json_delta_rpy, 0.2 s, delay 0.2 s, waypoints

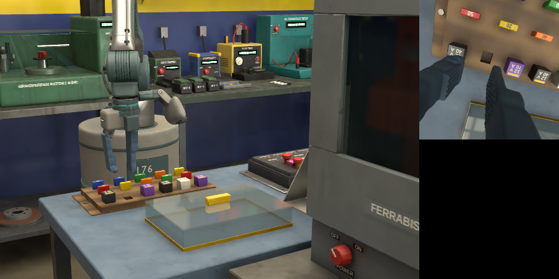R 520 -206 98, 0 2 -100, 1 100 2, 33. Base. Camera 1811 -702 499, -85 48 -24, 49 87 0

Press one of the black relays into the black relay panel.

{"arm": {"position": {"x": -4.7, "y": -41.0, "z": -36.0}, "rotation": {"roll": -0.9, "pitch": 0.0, "yaw": 0.0}}, "base": {"forward": -1.0, "left": 0.0, "turn_left": 0.0}}
